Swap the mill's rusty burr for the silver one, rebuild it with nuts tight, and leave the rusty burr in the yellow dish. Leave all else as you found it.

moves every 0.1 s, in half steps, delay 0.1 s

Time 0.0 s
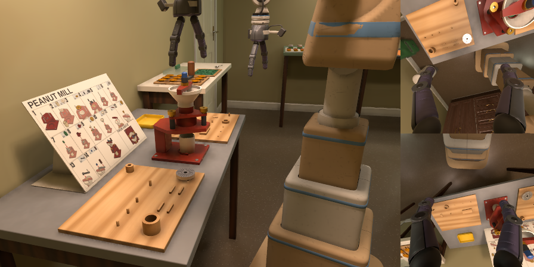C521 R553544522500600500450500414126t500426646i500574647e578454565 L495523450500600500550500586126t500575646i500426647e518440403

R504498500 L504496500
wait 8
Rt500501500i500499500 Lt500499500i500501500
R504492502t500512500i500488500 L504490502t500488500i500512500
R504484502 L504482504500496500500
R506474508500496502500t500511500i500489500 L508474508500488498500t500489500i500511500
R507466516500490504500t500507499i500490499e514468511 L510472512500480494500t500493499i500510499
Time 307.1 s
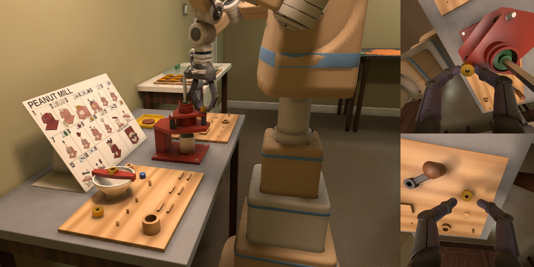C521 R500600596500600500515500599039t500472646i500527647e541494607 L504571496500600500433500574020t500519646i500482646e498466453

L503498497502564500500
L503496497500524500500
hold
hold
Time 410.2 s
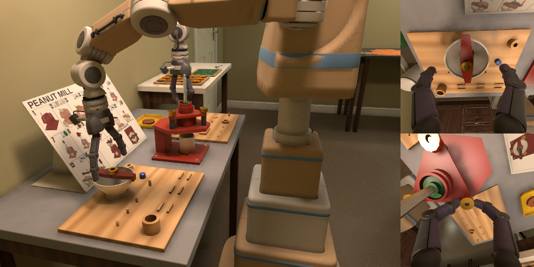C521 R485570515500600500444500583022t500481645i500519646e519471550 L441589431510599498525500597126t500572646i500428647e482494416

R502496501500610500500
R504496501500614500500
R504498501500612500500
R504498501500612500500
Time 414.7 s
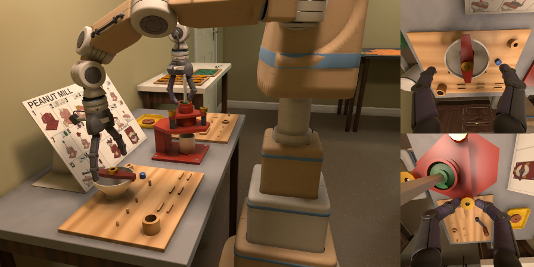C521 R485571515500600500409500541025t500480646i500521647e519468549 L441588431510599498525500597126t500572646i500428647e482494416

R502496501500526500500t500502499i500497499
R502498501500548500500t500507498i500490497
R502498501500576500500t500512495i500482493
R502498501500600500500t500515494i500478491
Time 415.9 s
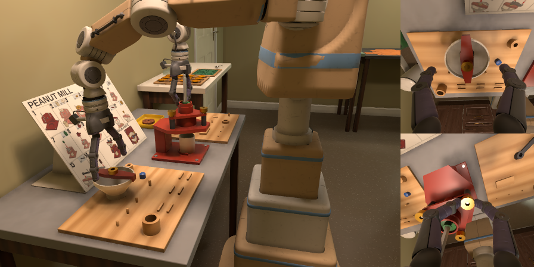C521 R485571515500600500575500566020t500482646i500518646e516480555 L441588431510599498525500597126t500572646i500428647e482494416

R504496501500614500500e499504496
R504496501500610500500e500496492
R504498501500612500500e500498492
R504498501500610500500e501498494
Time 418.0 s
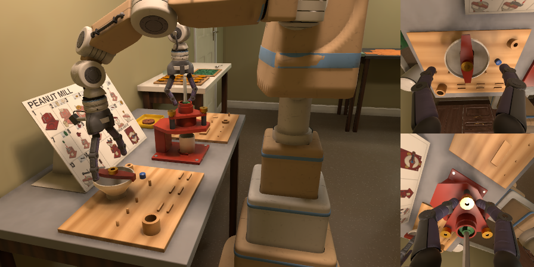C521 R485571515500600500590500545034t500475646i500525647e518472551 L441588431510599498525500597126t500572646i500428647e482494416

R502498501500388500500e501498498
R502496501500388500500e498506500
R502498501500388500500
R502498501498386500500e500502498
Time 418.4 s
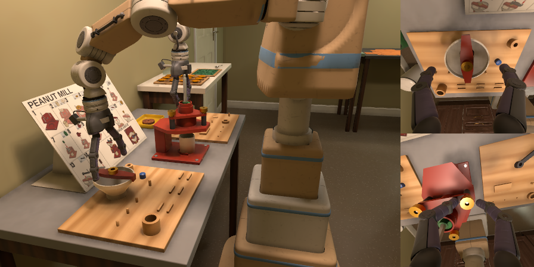C521 R485571515500600500528500596034t500475646i500525647e518471550 L441588431510599498525500597126t500572646i500428647e482494416

R504498501500386500500e499506502
R506498501500386500500
R506498499500386500500
R504498499500388500500
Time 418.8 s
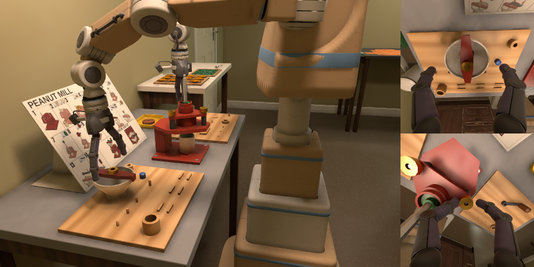C521 R485571515500600500448500585033t500475646i500525647e519470549 L441588431510599497525500597126t500572646i500428647e482494416

R502498501500394500500
R503498503500436500500
R503498503500476500500
hold
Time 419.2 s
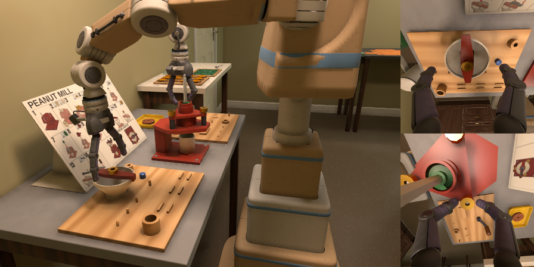C521 R485571515500600500408500540034t500475646i500525647e520467546 L441588431510599498525500597126t500572646i500428647e482494416

hold
R504496501t500505500i500495500
hold
R502496501500504502500t500505500i500495500
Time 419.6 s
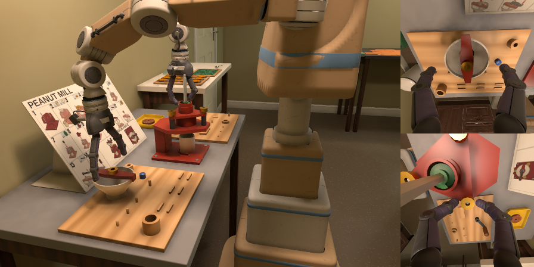C521 R485571515500600500408500540028t500478646i500522647e520467547 L441588431510599498525500597126t500572646i500428647e482494416

R502498501500508500500t500505500i500499500
R502498501498526500500t500503499i500496499
R502498501498548500500t500508497i500488496
R502498501500576500500t500512495i500480493
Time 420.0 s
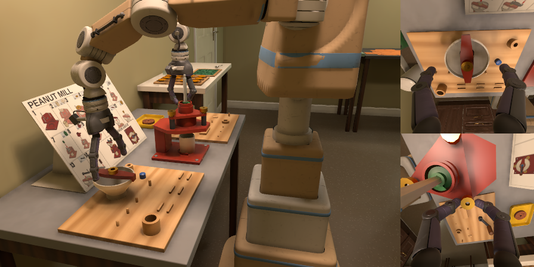C521 R485571515500600500418500557024t500480646i500520647e520468548 L441588431510599498525500597126t500572646i500428647e482494416

R502498501500600500500t500514494i500479491
R502496501500610500500t500514495i500479492
R504496501500614500500i500480492
R504496501500612500500
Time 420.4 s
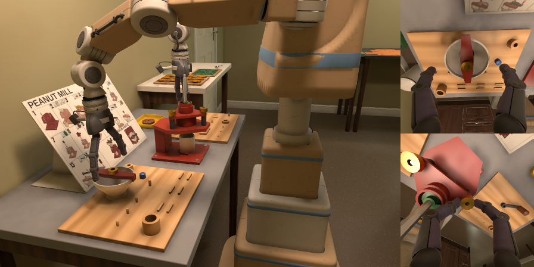C521 R485571515500600500481500598021t500481646i500518646e518473551 L441588431510599498525500597126t500572646i500428647e482494416

R504496501500614500500
R502496501500614500500
R502496501500612500500
R505496503500610500500
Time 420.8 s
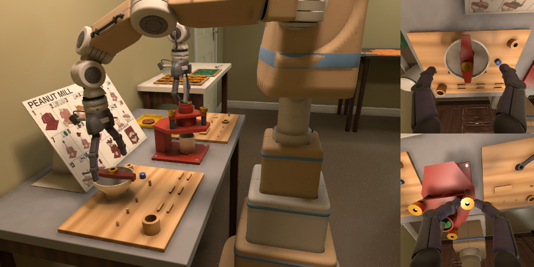C521 R485571515500600500560500580021t500482646i500519646e517478554 L441588431510599498525500597126t500572646i500428647e482494416

R505498503500614500500
R504498501500612500500e498512500
R504496501500614500500e500500492
R504496501500612500500e501496494
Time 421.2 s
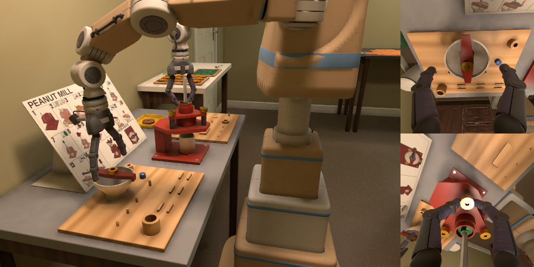C521 R485571515500600500600500510021t500481646i500518646e516481555 L441588431510599498525500597126t500572646i500428647e482494416

R504496501500614500500e499504496
R504496501500612500500e499504496
R504498501500606500500e499504496
R504496501500566500500
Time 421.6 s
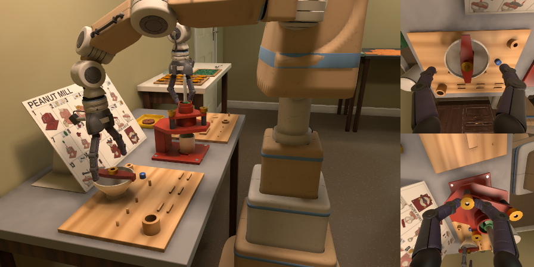C521 R485571515499600500575501434021t500481646i500518646e516481555 L441589431510599498525500597126t500572646i500428647e482494416

R504496501500524500500
hold
hold
R504496501500496500500t500511496i500485495
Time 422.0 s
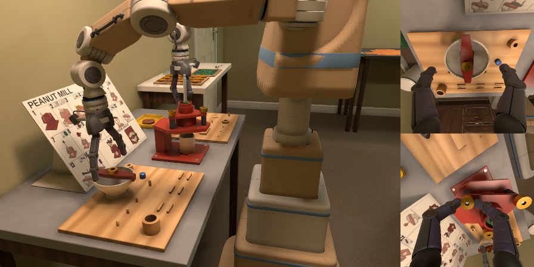C521 R485571515499600500567501426021t500481646i500518646e516481555 L441588431510599498525500597126t500572646i500428647e482494416

R504496501500492500500t500504499i500495499
R504496501498474500500t500499500i500501500
R504498501498450500500t500497500i500503500
R503498503500422500500t500496500i500505500
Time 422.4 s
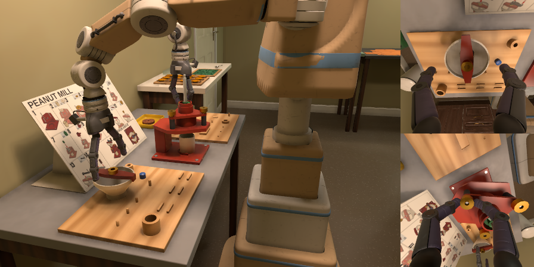C521 R485571515499600500581500441025t500479646i500520647e516480555 L441588431510599498525500597126t500572646i500428647e482494416

R502498501500400500500
R502498501500390500500
R502496501500388500500
R502496501500388502500t500499500e506474482
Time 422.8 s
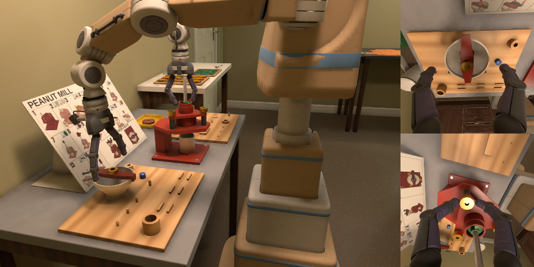C521 R485571515500600500599500514031t500476646i500524647e517476553 L441588431510599498525500597126t500572646i500428647e482494416

R504498501500386502500
R505498503500386500500
R503496503500386500500e502492493
R502496501500386500500e500502498
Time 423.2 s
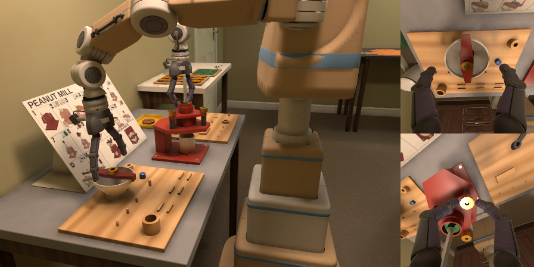C521 R485571515500600500556500583032t500475646i500524647e518471550 L441588431510599498525500597126t500572646i500428647e482494416

R502498501500386500500e498508500
R502498501500386500500i500501500e498508500
R502498501500386500500e500502498
R506498501500388500500t500499500e499502496
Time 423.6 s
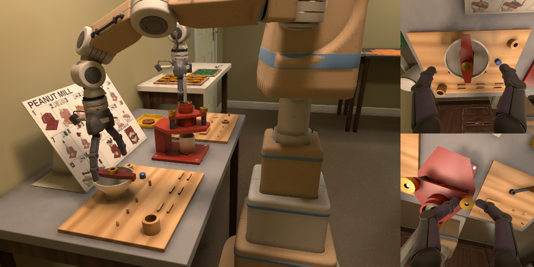C521 R484571516500600500476500597031t500477646i500524647e518472550 L441588431510599497525500597126t500572646i500428647e482494416

R506498499500388500500
R506500499500388500500t500498500
R502498501500394500500
R503496503500432502500
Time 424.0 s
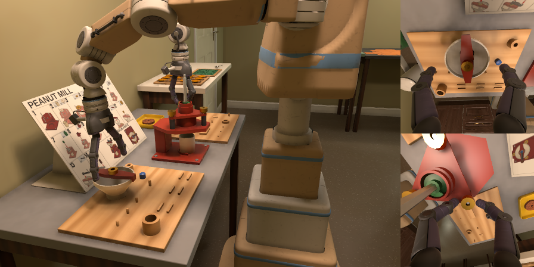C521 R485571515500600500413500550034t500475646i500525647e519469548 L441588431510599498525500597126t500572646i500428647e482494416

hold
R502498501
hold
hold
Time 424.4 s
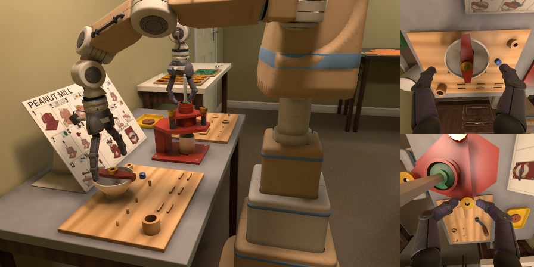C521 R485571515499600500408499540034t500474646i500525647e520468547 L441588431510599498525500597126t500572646i500428647e482494416

Rt500505500i500495500
hold
R505498503500502500500t500505500i500495500
R502498501500506500500t500505500i500495500
R502496501500526500500t500503499i500496499
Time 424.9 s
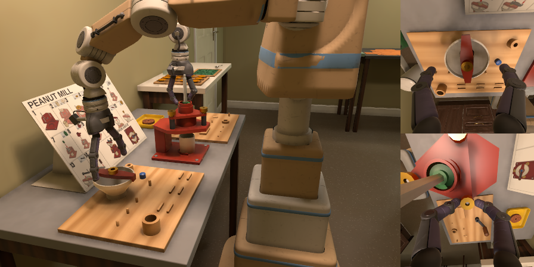C521 R485571515500600500409499541026t500479646i500521647e520468548 L441588431510599498525500597126t500572646i500428647e482494416

R502496501498550500500t500508497i500488496
R502498501498576500500t500513495i500480492
R505498503500600500500t500514494i500479491
R505498503500612500500t500514495i500479492
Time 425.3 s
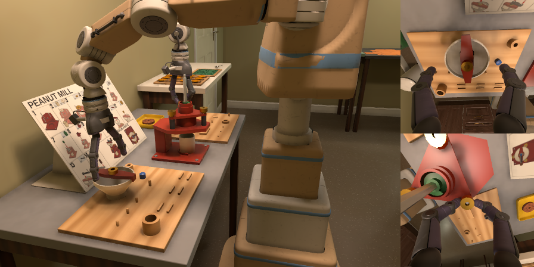C521 R485571515500600500435500576021t500481646i500519646e518471550 L441588431510599498525500597126t500572646i500428647e482494416

R504498501500610500500
R504496501500612500500
R504496501500612500500
R504498501500612500500
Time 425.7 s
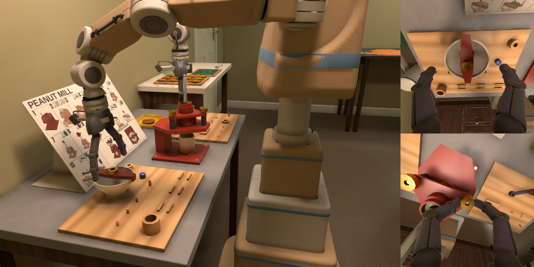C521 R485571515500600500513500599021t500481646i500518646e517477553 L441588431510599498525500597126t500572646i500428647e482494416

R504498501500612500500
R504498501500614500500
R504498501500612500500e498510500
R504498501500610500500e500500498
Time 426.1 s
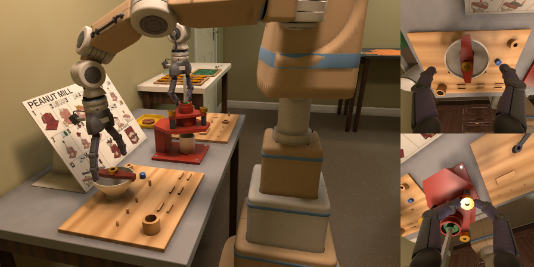C521 R485571515500600500582500557021t500481646i500518646e516481555 L441588431510599498525500597126t500572646i500428647e482494416

R504498501500612500500
R504498501500612500500e500502498
R504498501500614500500e501492496
R504498501500612500500
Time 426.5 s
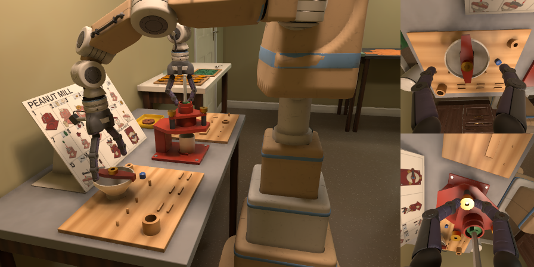C521 R485571515500600500598500479021t500481646i500518646e516480554 L441589431510599498525500597126t500572646i500428647e482494416

R502498501500606500500e500502498
R502498501498566500500
R502498501500524500500
hold
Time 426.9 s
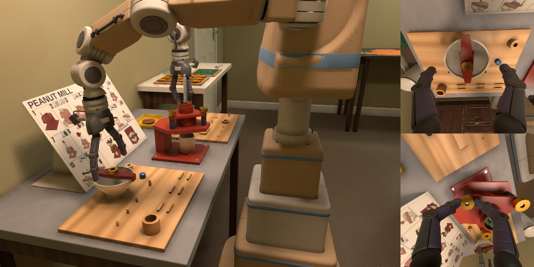C521 R485571515500600500568500427021t500481646i500518646e516481554 L441588431510599498525500597126t500572646i500428647e482494416

hold
R504498501500498500500t500511496i500485494
R504498501500492500500t500504499i500495499
R502498501498474500500t500499500i500501500
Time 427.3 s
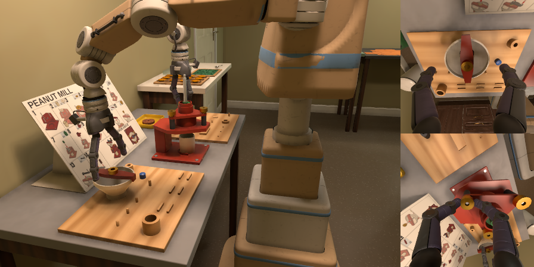C521 R485571515500600500569500428021t500481646i500519646e516480554 L441588431510599498525500597126t500572646i500428647e482494416

R502498501498452500500t500497500i500503500
R504498501500422500500t500495500i500504500
R504498501500400502500e504474484
R502496501500390502500
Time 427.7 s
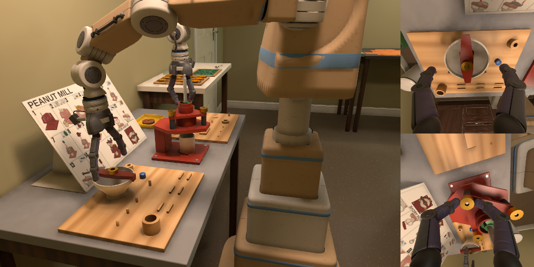C521 R485571515500600500593500464029t500477646i500522647e517477553 L441588431510599498525500597126t500572646i500428647e482494416

R503496503500390500500i500502500
R503498503500388500500
R502498501500388500500
R502496501500386500500e502494493
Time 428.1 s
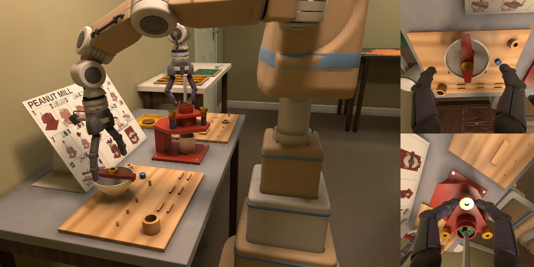C521 R485571515500600500590500545032t500475646i500524647e518472550 L441588431510599498525500597126t500572646i500428647e482494416

R504496501498388500500e498506500
R505498503498388500500e499504502
R502498501500388502500e498506500
R502498501500388502500
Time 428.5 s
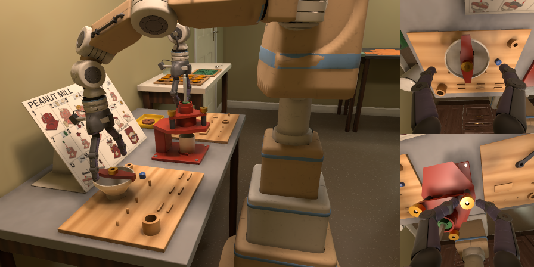C521 R485571515500600500527500596033t500475646i500524647e518472551 L441588431510599498525500597126t500572646i500428647e482494416

R502498501500390500500e499502496
R506498501500386500500e498508499
R508498498500386500500t500497501
R506500499500388500500
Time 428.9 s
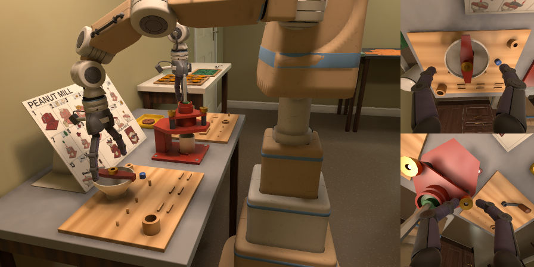C521 R485571515500600500447500585032t500476646i500524647e519471550 L441589431510599497525500597126t500572646i500428647e482494416

R502498501500396500500t500499500
R503496503500434500500
R503496503500476500500
R502498501
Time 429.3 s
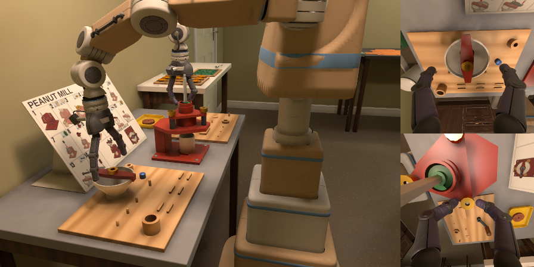C521 R485571515500600500408500540033t500475646i500524647e520468548 L441588431510599498525500597126t500572646i500428647e482494416

hold
Rt500505500i500495500
hold
Rt500505500i500495500
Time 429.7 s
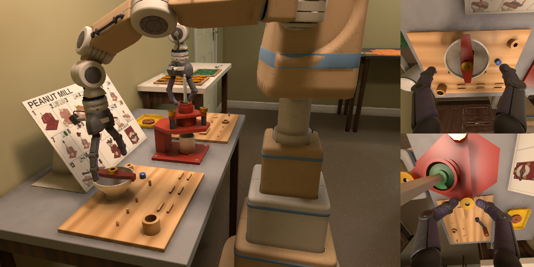C521 R485571515500600500408500540027t500478646i500522647e519468548 L441588431510599498525500597126t500572646i500428647e482494416

R504496501500502502500t500505500i500495500
R504496501500508500500t500506498i500491497
R502498501500526500500t500516493i500475489
R502498501500550500500t500526487i500461478
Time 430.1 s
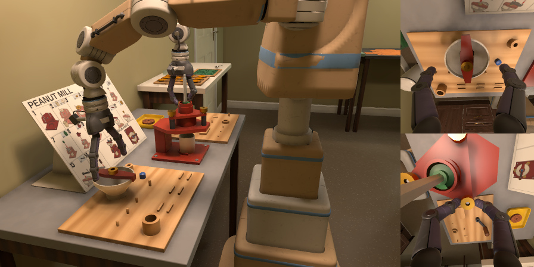C521 R485571515500600500410500544024t500480646i500520647e519469548 L441588431510599498525500597126t500572646i500428647e482494416

R502496501500578500500t500528485i500459475
R502496501500600500500t500528485i500459475
R504496501500610502500t500528486i500459476
R505496503500614502500
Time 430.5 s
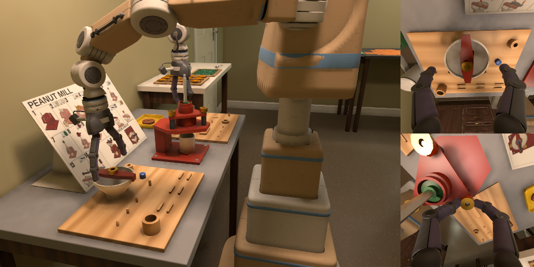C521 R485571515500600500452500588020t500482645i500518646e518473551 L441588431510599498525500597126t500572646i500428647e482494416

R504496501498612500500
R502496501500612500500
R502494501500612500500
R502496501500612500500
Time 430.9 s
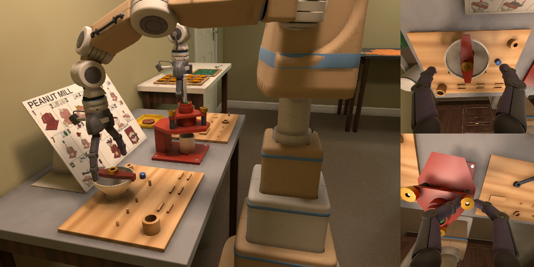C521 R485571515500600500533500594020t500482645i500518646e517478554 L441588431510599498525500597126t500572646i500428647e482494416

R505496503500612500500
R505494503500612500500e498512500
R504496501500610500500e500498492
R504496501500612500500e501494494
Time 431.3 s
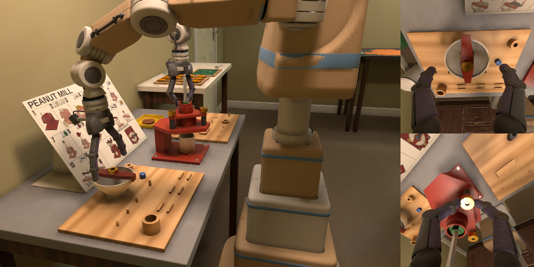C521 R485571515500600500592500540020t500482645i500518646e516481555 L441588431510599498525500597126t500572646i500428647e482494416

R505494503500614500500e500502498
R505494503500612500500e500502498
R504496501500614500500e499504496
R504496501500606500500e501496494
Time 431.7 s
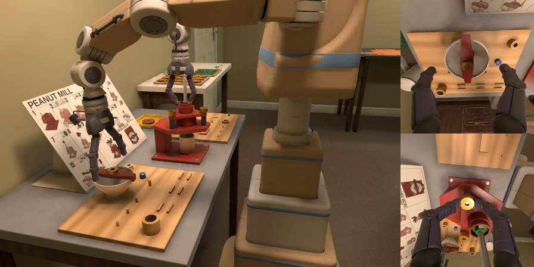C521 R485571515500600500591500459020t500482645i500518646e516481555 L441589431510599498525500597126t500572646i500428647e482494416

R505496503500568500500
hold
R510496508
hold
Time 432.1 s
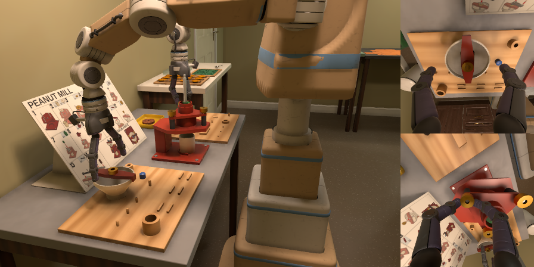C521 R484571515499600500568500427019t500481645i500517646e516480554 L441589431510599498525500597126t500572646i500428647e482493416

Rt500522490i500469484
Rt500508497i500489496
R508496508500494498500t500499500i500501500
R508496506500474500500t500497500i500503500
R505496505502450500500t500496500i500504500
